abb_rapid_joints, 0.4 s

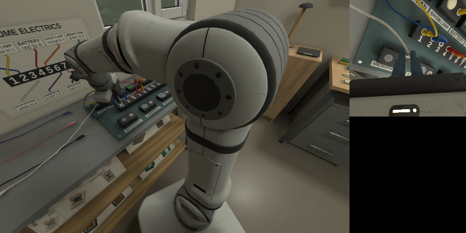R joints -28 0 108 -16 61 -27, 481 162 897, 31 -11 -95, 83 -46 32, 10. Torso joints 212. Base. Camera -3 116 1245, 63 -29 -71, -42 -91 0
MoveAbsJ [-27.9,-0.4,107.7,-16.1,60.8,-27.1], vmax, fine, tool0;
g_MoveTo 10.4;
Set_torso [211.7];
Set_base [0.0,0.0,0.0];

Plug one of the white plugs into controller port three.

MoveAbsJ [-15.1,-5.2,114.6,-1.8,45.4,-28.7], vmax, fine, tool0;
g_MoveTo 0.0;
Set_base [0.3,0.0,0.0];
